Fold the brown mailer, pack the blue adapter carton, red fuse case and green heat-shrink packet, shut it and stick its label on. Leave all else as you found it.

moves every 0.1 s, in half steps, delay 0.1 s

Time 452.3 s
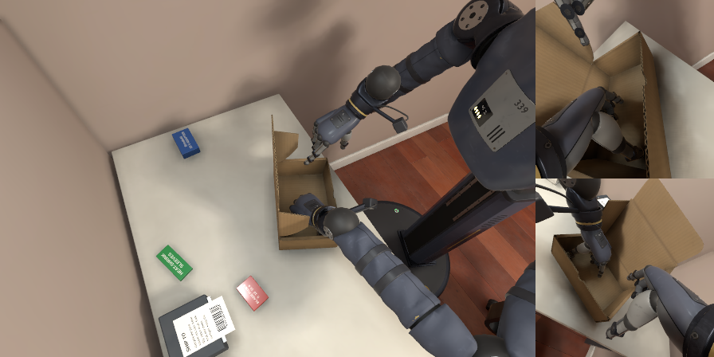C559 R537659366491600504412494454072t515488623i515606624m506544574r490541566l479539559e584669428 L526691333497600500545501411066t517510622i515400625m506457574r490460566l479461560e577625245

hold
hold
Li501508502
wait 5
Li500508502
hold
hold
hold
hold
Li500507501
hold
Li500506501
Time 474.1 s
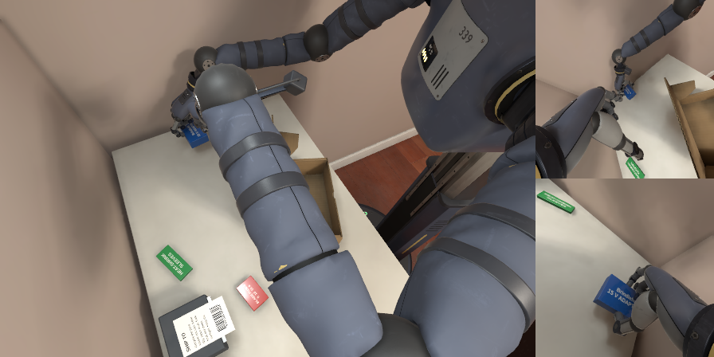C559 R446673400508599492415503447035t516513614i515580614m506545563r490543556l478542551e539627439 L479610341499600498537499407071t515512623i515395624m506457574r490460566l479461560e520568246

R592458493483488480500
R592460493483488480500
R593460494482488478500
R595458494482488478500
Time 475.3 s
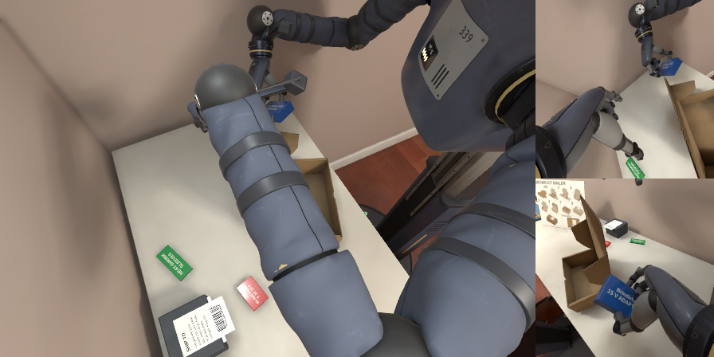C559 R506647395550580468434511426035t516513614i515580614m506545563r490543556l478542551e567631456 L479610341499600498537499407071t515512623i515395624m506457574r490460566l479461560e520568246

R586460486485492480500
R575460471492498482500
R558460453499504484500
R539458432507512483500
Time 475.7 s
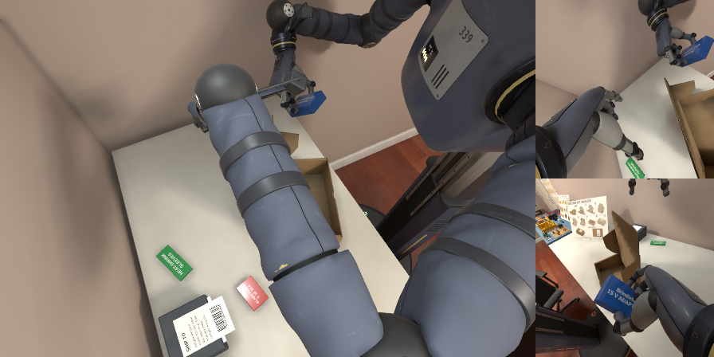C559 R527637390562569463439514422035t516513614i515580614m506545563r490543556l478542551e577632458 L480610341499600498537499407071t515512623i515395624m506457574r490460566l479461560e520568246

R523458417516518484500e456516464
R513458407521520487500e435518450
R509462406522524489500e423512445
R507476413523526494500e421498459
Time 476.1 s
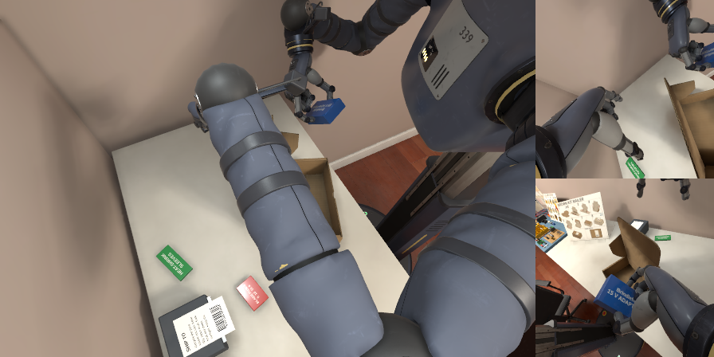C559 R532628371565567463432530433035t516513614i515580614m506545563r490543556l478542551e564635448 L479610340499600498537499407071t515512623i515395624m506457574r490460566l479461560e520568246

R503498421524524503500e431496458
R498526431526524515500
R496546438527524523500
R494560443527522529500
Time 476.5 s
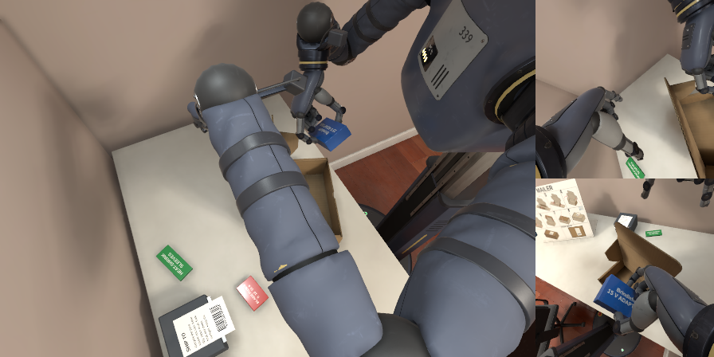C559 R532631354554577466419536454035t516513614i515580614m506545563r490543556l478542551e553635438 L479610341499600498537499407071t515512623i515395624m506457574r490460566l479461560e520568246

R492568444528522533500
R492570444528522533500
R490572444528522533500
R491574446530522532500
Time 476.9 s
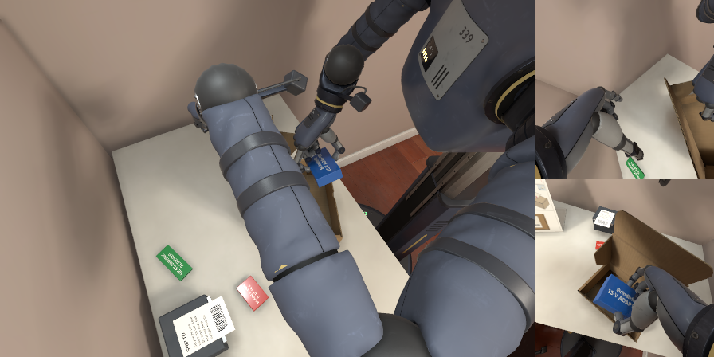C559 R529646342529593477406523475035t516513614i515580614m506545563r490543556l478542551e552638426 L480610340499600498537499407071t515512623i515395624m506457574r490460566l479461560e520568246

R493574446530522532500
R492574444530522532500
R492566450527518529500
R497536472514510516500
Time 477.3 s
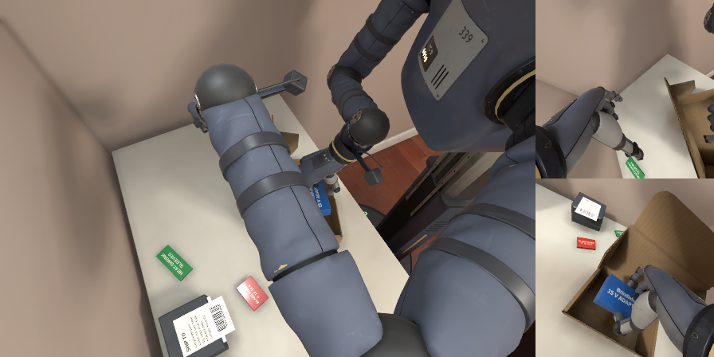C559 R526662331504600496400503494035t516513614i515580614m506545563r490543556l478542551e553640409 L479610340499600498537499407071t515512623i515395624m506457574r490460566l479461560e520568246

R500510494504504505500
hold
hold
hold
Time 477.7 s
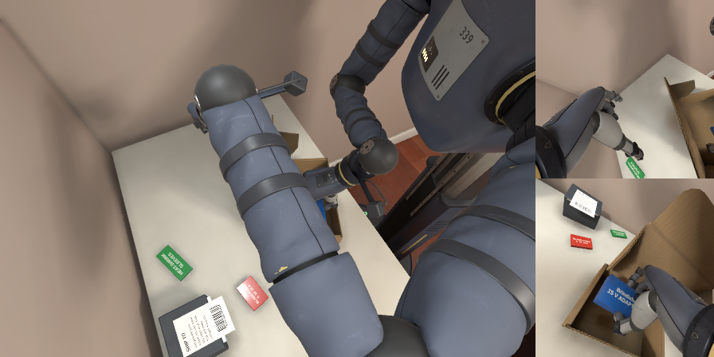C559 R525665329499600500400499497035t516513614i515580614m506545563r490543556l478542551e554640408 L479610341499600498537499407071t515512623i515395624m506457574r490460566l479461560e520568246

hold
hold
hold
hold
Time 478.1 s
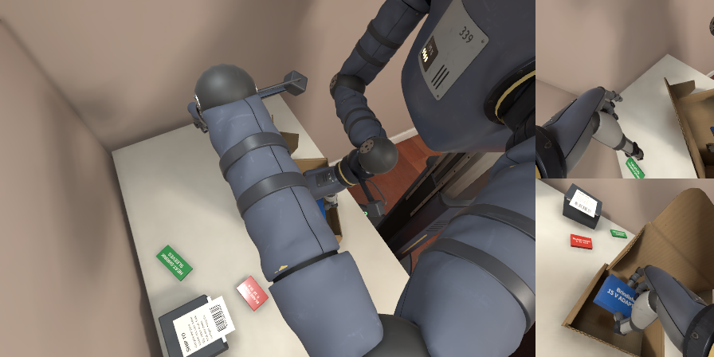C559 R525665329499600500400499497035t516513614i515580614m506545563r490543556l478542551e554640408 L480610340499600498537499407071t515512623i515395624m506457574r490460566l479461560e520568246

hold
R494522500
R489548497
R491562499
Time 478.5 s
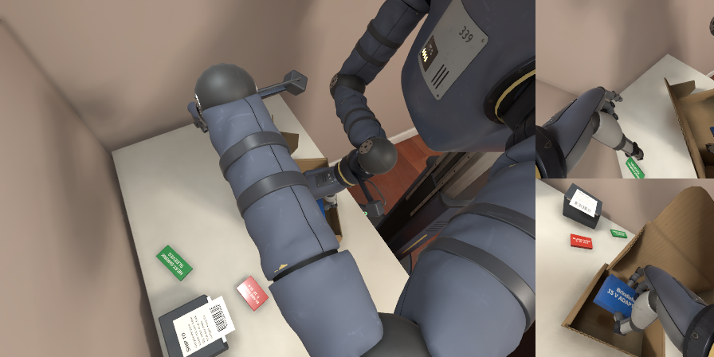C559 R524669329499600500400499497035t516513614i515580614m506545563r490543556l478542551e555640409 L480610340499600498537499407071t515512623i515395624m506457574r490460566l479461560e520568246

R496566499
R500566500
R503560501
R503544501
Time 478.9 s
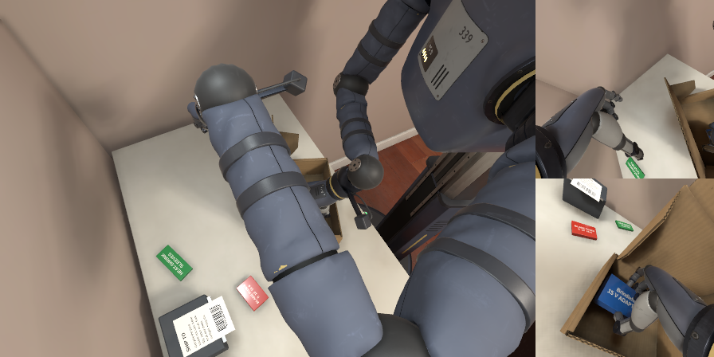C559 R523682329499600500400499497035t516513614i515580614m506545563r490543556l478542551e557641410 L479610340499600498537499407071t515512623i515395624m506457574r490460566l479461560e520568246

R500528500
R500514500
hold
Rt499512499
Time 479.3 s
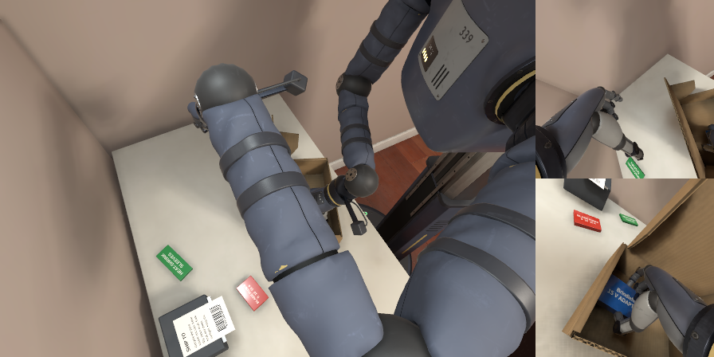C559 R524689329499600500400499497035t516513614i515580614m506545563r490543556l478542551e559642410 L479610340499600498537499407071t515512623i515395624m506457574r490460566l479461560e520568246

hold
hold
hold
Rt501507499i501493498 L485524488500480500500t500494501i500513502
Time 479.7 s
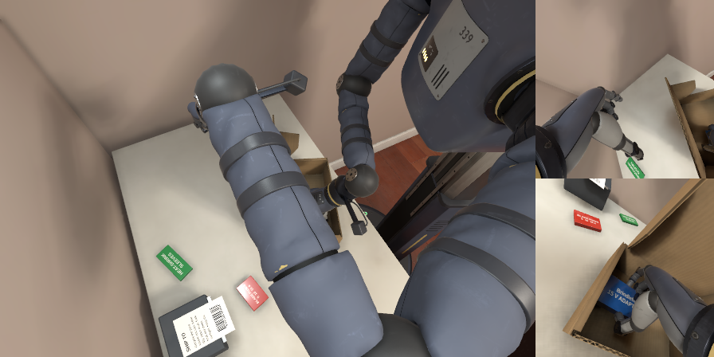C559 R524689329499600500400499497035t515513614i515580614m506545563r490543556l478542551e559642410 L480610340499600498537499407071t515512623i515395624m506457574r490460566l479461560e520568246

R500494500t500501500i500499500 L470548474500458500500t500489501i500518498
R502468499t500499502i500501502 L464558468500452500500t500486500i500515495
R502438499t500498505i500502505e485496499 L465556470501452502500t500488496i500511488
R506420504499498498500t500497507i500502507e482494502 L465556471501450502500t500489490i500504492
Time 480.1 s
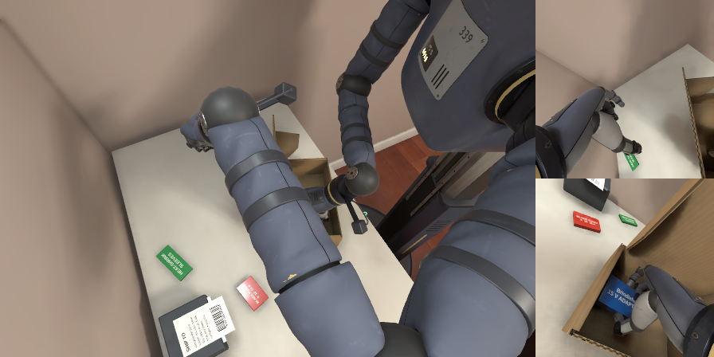C559 R524684329499600500400499497038t515511616i515582616m506545563r490543556l478542551e558642410 L473620335500600498562499422048t516499624i515414621m506457574r490460566l479461560e523573244

R508414512496496495500t500496507i500507509m500499503r500499502l500499501e484494508 L465556471501450502500i500504492
R508412525491490490500t501486505i500516506m500499507r500498504l501498505e485494524 L465556471501452502500
R506414538487486485500t501482502i500518501m500498507r500499503l500499503e485494543 L465558471501452502500t500497496i500501500
R504416551482480478500t502484499i500513498m500500506r500499506l501498503e486490559 L463558472498452501500t500494498i500504500m500500499r500500499l500500499
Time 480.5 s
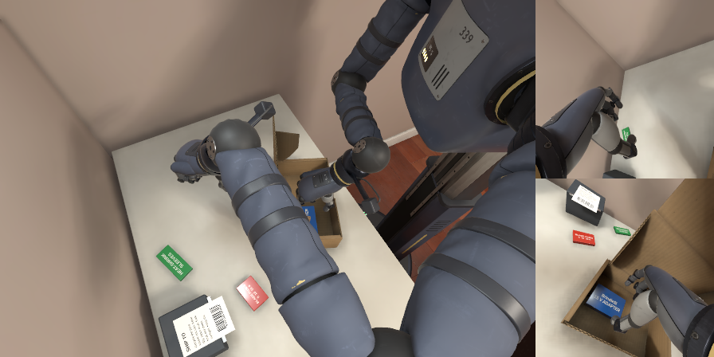C559 R526665332504600495400503491054t515501624i515596626m506543568r490541559l478540554e554640416 L465633328500600499586500450037t516490615i515419611m506457574r490460566l479461560e523579245

R502418558477476476500t500492499m500500505l501498503e487488570 L463556472498452501500t500498496i500501499m500499500r499500500l501500500
R501418561477476474500t499496499r500499505e488484571 L465556471501450502500t499498500i500502499r500500499
R501418561477476474500r500500502e488480567 L465556471501450502500t500495500i501505498m500500497r500500498l500500498
R501418561477474474500r500500502l500500501e489478563 L465554470501452502500t500501498i500498500m500501500r500500501l500501500
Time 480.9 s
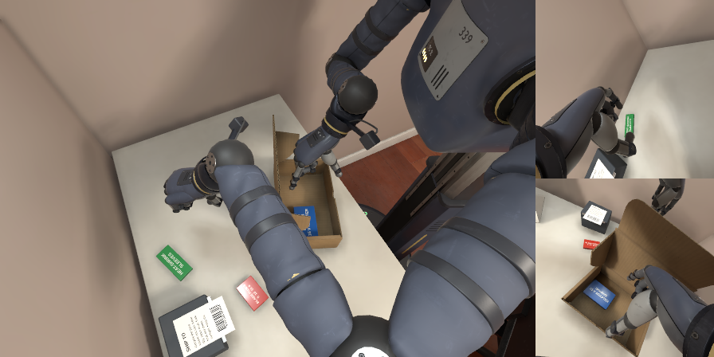C559 R527647344524595481405518473071t515488623i515605624m506543574r490540565l479538557e552637431 L457645322500600499599500485032t515486612i515422611m506456574r490460566l479461559e522587249

R501420561476474472500e490478558 L465556470501452502500m500500501r500500501l500500501
R499420559474474473500l500501501e485474556 L465556470500452500500i499496500m500500502
R497424560477476474500e477458571 L465556471498452501500
R495438567481478475500l500501501e484456573 L465556471498452501500
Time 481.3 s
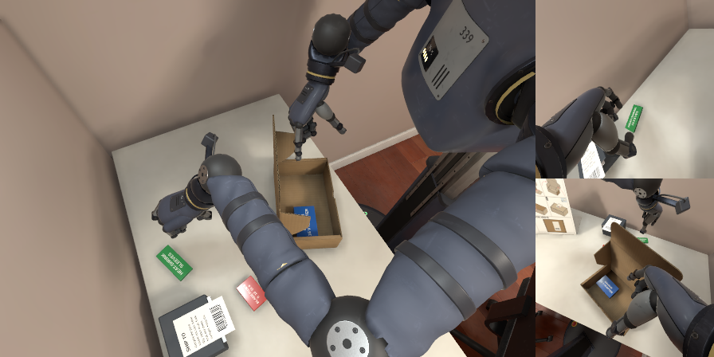C559 R528628357546584471418528451072t515488623i515605624m506543574r490540566l479539559e548630445 L450658315500600500598500522034t515487609i515420610m506456574r490460566l479461560e520594257

R490456573485480475500e502464565 L465556471501452502500
R487480580491484480500e520474559 L465556470501450502500
R482500584497490486500e532476557 L465554470500450500500
R479518576506496492500 L465556471498452501500
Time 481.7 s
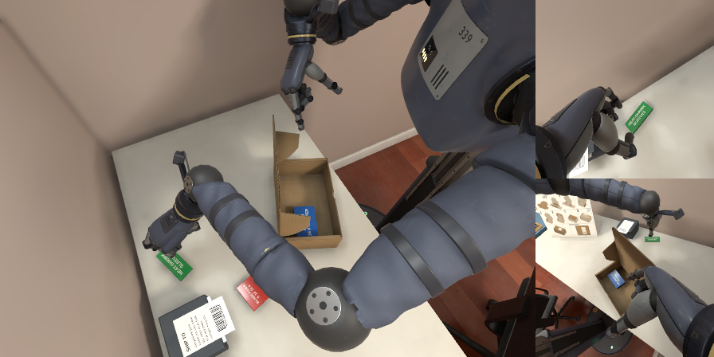C559 R527620374562573471430535438072t515488623i515605624m506543574r490540566l478539559e552624459 L442670309500600500583500556034t516487609i515420610m506456574r490460566l479461560e517601268

R477530564510500499500 L466552473499456503500
R476538542515508508500 L480532484501472502500
R475544521522518516500
R478546503525524523500
